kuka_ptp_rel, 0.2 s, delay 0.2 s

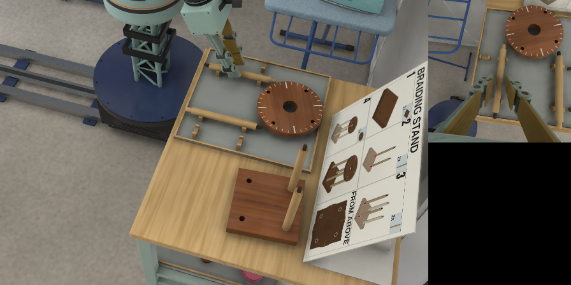R joints -38 39 142 121 22 6, 391 421 58, -5 37 -93, 100 1 -5, 32. Torso joints 156. Camera 1318 610 1092, -54 -14 -83, -29 96 3

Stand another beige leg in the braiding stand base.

PTP_REL {A1 -0.09, A2 0.37, A3 -0.10, A4 0.56, A5 0.15, A6 -0.51}
